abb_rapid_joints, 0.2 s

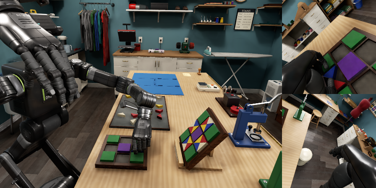R joints 127 45 -76 55 -99 97 -171, 556 -398 417, 0 0 -100, 100 0 0, 96, tips 15 -12 123, 21 106 124, 4 106 125, -13 107 122, -28 104 102. L joints 79 12 -71 62 90 -63 -34, 582 -43 27, 1 -4 -100, -25 97 -4, 15, tips 17 -26 107, 17 -68 108, 6 -44 72, -10 -41 63, -21 -40 57. Torso joints 268. Camera 854 -631 540, -38 85 -36, 91 41 2
T_ROB_R: MoveAbsJ [126.5,44.8,-76.0,55.1,-98.8,97.3,-170.6], vmax, fine, tool0;
T_ROB_R: g_MoveTo 96.0;
T_ROB_R: Set_thumb [14.9,-12.0,123.1];
T_ROB_R: Set_index [21.1,105.6,124.2];
T_ROB_R: Set_middle [3.9,106.3,125.3];
T_ROB_R: Set_ring [-12.5,106.7,121.6];
T_ROB_R: Set_little [-28.2,104.3,102.2];
T_ROB_L: MoveAbsJ [78.9,12.3,-71.1,61.9,90.4,-62.6,-33.7], vmax, fine, tool0;
T_ROB_L: g_MoveTo 14.8;
T_ROB_L: Set_thumb [17.4,-26.2,106.9];
T_ROB_L: Set_index [17.5,-68.2,108.5];
T_ROB_L: Set_middle [6.3,-43.6,71.6];
T_ROB_L: Set_ring [-9.6,-41.1,63.3];
T_ROB_L: Set_little [-21.5,-40.2,56.9];
Set_torso [268.1];

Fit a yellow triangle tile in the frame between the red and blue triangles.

T_ROB_L: MoveAbsJ [78.9,12.3,-71.1,61.8,90.4,-62.5,-33.7], vmax, fine, tool0;
T_ROB_L: g_MoveTo 14.9;
T_ROB_L: Set_thumb [17.4,-25.6,107.0];
T_ROB_L: Set_index [17.5,-67.8,107.5];
T_ROB_L: Set_middle [6.3,-43.6,73.7];
T_ROB_L: Set_ring [-9.6,-40.0,65.7];
T_ROB_L: Set_little [-21.6,-39.2,58.7];
